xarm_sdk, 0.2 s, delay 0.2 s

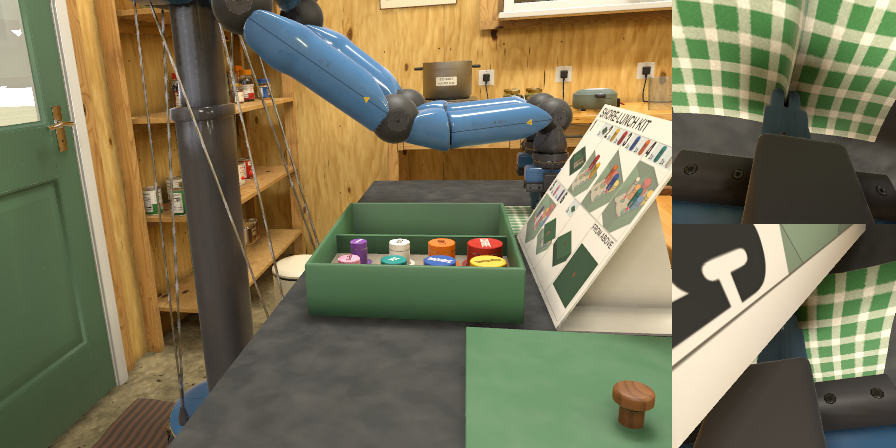R 666 -74 15, 0 0 -100, -100 0 0, 2. L 667 96 16, 0 0 -100, -100 0 0, 2. Base. Camera 476 -1290 357, -21 94 -27, 98 20 -5
right.set_servo_cartesian([666.2, -74.4, 15.4, 179.9, -0.1, -90.2])
right.set_gripper_position(19)
left.set_servo_cartesian([667.3, 96.4, 16.1, 179.7, -0.1, -90.0])
left.set_gripper_position(18)
base.move(0.0, 0.0, 0.0)

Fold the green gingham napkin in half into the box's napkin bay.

right.set_servo_cartesian([666.2, -74.8, 55.8, 180.0, -0.1, -90.2])
right.set_gripper_position(46)
left.set_servo_cartesian([667.3, 96.1, 56.5, 179.8, -0.1, -90.0])
left.set_gripper_position(41)
